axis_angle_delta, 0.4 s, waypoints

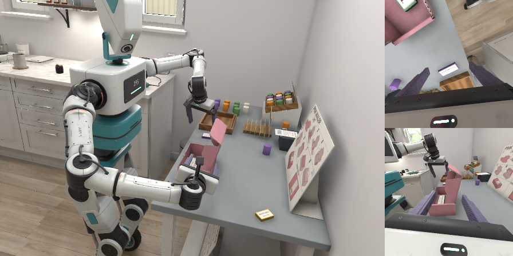R 489 -180 1007, -5 98 -17, 97 1 -23, 84. L 404 221 973, 8 38 -92, -95 32 5, 128. Base. Camera 623 -1055 1554, -19 89 -42, 97 24 7

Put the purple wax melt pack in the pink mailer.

right position: 0.0 0.0 0.0
left position: 3.9 7.5 -3.4; rotation: 0.18 -0.16 0.97 23.1
base: 0.0 0.0 0.0
